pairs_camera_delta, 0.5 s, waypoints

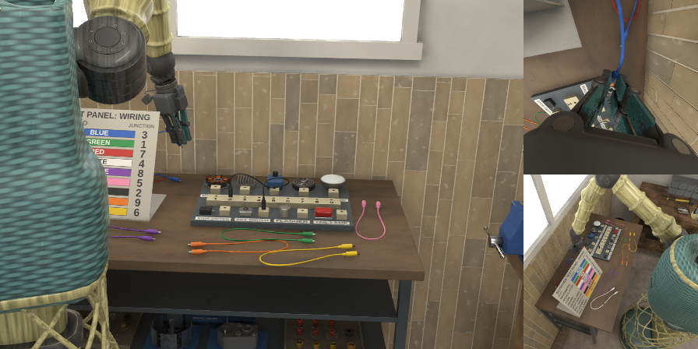R -236 -111 2022, 20 86 47, 51 -50 70, 11. Base. Camera 775, 2 -94 -35

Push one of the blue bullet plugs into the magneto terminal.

position x=+77 y=+20 z=-42 rotation rx=+11.5 ry=-1.8 rz=+27.3 grip=-11 | base forward=+0 left=+0 turn_left=+0.0
